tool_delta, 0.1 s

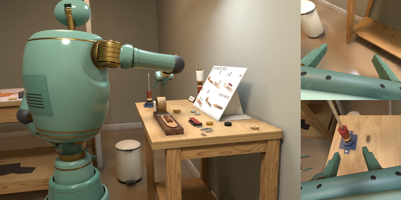R 47 190 1600, -32 70 63, 89 0 45, 54. L -415 601 1507, 65 54 54, 58 12 -81, 110. Base. Camera 1201, -1 17 98, 100 4 0

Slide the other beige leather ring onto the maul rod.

R470510450491499512500 L500500500 B500500500
